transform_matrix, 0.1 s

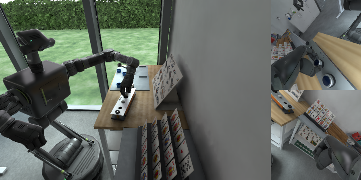R 344 -307 167, 0 0 -100, 94 33 0, 0, tips 21 44 80, 17 48 125, 6 43 74, -10 40 66, -22 39 59. L 486 243 87, 0 0 -100, 10 99 0, 23, tips 19 -28 124, 24 -67 125, 6 -66 124, -10 -42 57, -22 -41 51. Base. Camera 837 -506 654, -29 78 -55, 94 33 -3
right matrix: -0.328 0.945 -0.004 0.344 0.945 0.328 0.002 -0.307 0.003 -0.003 -1.000 0.167; gripper: 0.000; thumb: 0.021 0.044 0.080; index: 0.017 0.048 0.125; middle: 0.006 0.043 0.074; ring: -0.010 0.040 0.066; little: -0.022 0.039 0.059
left matrix: -0.995 0.102 0.000 0.486 0.102 0.995 0.002 0.243 0.000 0.002 -1.000 0.087; gripper: 0.023; thumb: 0.019 -0.028 0.124; index: 0.024 -0.067 0.125; middle: 0.006 -0.066 0.124; ring: -0.010 -0.042 0.057; little: -0.022 -0.041 0.051
base: 0.000 0.000 0.000

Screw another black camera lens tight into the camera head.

right matrix: -0.328 0.945 -0.005 0.344 0.945 0.328 0.003 -0.307 0.004 -0.004 -1.000 0.167; middle: 0.006 0.043 0.075
left matrix: -0.884 0.467 0.000 0.487 0.467 0.884 0.002 0.242 0.001 0.002 -1.000 0.087; gripper: 0.008; thumb: 0.016 -0.056 0.113; index: 0.022 -0.052 0.120; middle: 0.005 -0.053 0.119; ring: -0.011 -0.043 0.056; little: -0.022 -0.042 0.051
